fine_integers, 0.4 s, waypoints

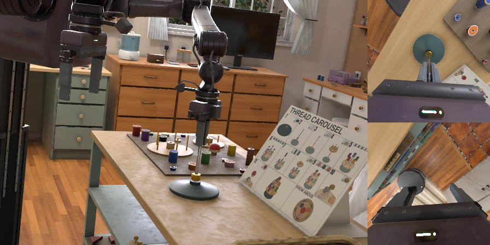R 366 -355 340, -1 0 -100, 0 -100 0, 110. L 503 138 156, 1 0 -100, 24 97 0, 9. Base. Camera 893 -1320 542, -29 93 -22, 94 32 13
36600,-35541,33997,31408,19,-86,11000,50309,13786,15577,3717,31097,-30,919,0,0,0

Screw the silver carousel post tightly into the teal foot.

36583,-35510,33990,31416,-3,-83,11000,50238,13799,15515,17427,26029,-125,12,2,-1,3
